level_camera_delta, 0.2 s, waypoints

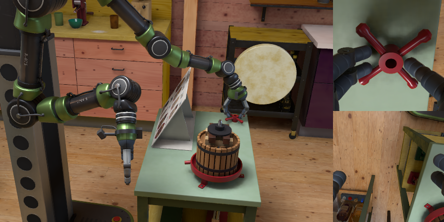R -105 669 966, 0 100 0, -10 0 100, 106, tips 0 -62 145, 12 61 146, -12 61 147. L 346 822 1639, -1 100 0, 96 1 -29, 39, tips 0 28 145, 12 -29 146, -12 -28 146. Base. Camera 856, 1 44 90, 100 -2 0

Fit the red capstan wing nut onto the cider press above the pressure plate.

R500500500500500500501t500500500i500500500m500500500 L500506500500501500494t500496500i500503500m500505500 B499501500
